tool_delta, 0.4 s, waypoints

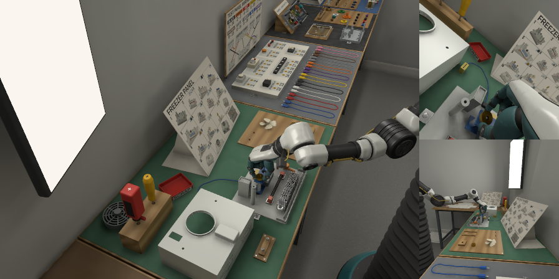R 139 841 804, 0 100 0, -89 0 45, 11, tips 16 28 124, 16 63 126, 7 44 66, -10 42 59, -21 41 54. Base. Camera 927, -2 64 76, 100 3 0

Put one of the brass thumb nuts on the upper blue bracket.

R500500501500500500509t500491500i500509500m500500502r500500501l500500499 B500500500
